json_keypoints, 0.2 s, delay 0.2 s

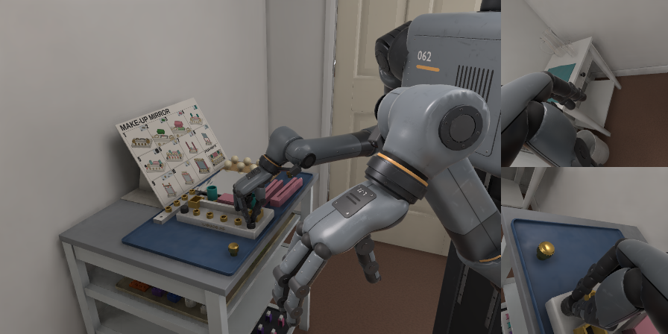R 408 -315 843, 2 0 -100, 100 -5 2, 0, tips 16 37 123, 24 53 126, 6 44 72, -13 41 65. L 450 205 1043, 0 0 -100, -100 0 0, 96, tips 17 13 122, 29 -106 123, 6 -107 125, -18 -107 121. Camera 627 522 1346, -24 -89 -38, -96 28 -4
{"right": {"points": [404.9, -314.3, 963.0, 397.9, -314.2, 842.8, 417.8, -315.1, 843.3], "thumb": [16.1, 36.8, 123.4], "index": [24.0, 52.9, 125.5], "middle": [5.6, 43.9, 71.9], "ring": [-13.2, 40.6, 64.6]}, "left": {"points": [449.2, 205.6, 1162.9, 391.6, 205.4, 1042.7, 507.6, 205.4, 1043.1], "thumb": [16.9, 12.7, 122.0], "index": [29.1, -106.0, 123.5], "middle": [5.6, -106.9, 124.6], "ring": [-18.0, -107.0, 121.0]}}

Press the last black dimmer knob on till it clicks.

{"right": {"points": [405.3, -315.2, 956.0, 395.8, -314.7, 835.9, 415.8, -315.6, 836.0], "thumb": [16.9, 44.7, 121.0], "index": [23.1, 44.2, 121.8], "middle": [5.6, 43.9, 72.3], "ring": [-13.1, 40.6, 64.9]}, "left": {"points": [452.6, 203.4, 1162.3, 394.6, 203.4, 1042.3, 510.6, 203.5, 1042.3]}}
